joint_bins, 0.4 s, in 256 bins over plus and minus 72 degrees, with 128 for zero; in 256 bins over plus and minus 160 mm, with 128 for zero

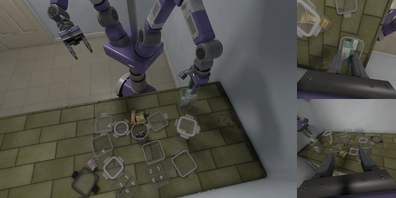R joints -25 5 -10 125 75 40 63, 405 46 336, 32 88 -35, 94 -34 0, 65. L joints 53 -1 -7 100 -7 59 77, 215 561 218, 10 5 -99, -69 -71 -11, 27. Torso joints 242. Camera 632 594 802, -38 -28 -88, -57 82 -2

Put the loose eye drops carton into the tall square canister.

128 128 128 128 128 128 128 177 129 135 125 137 131 113 123 66 128
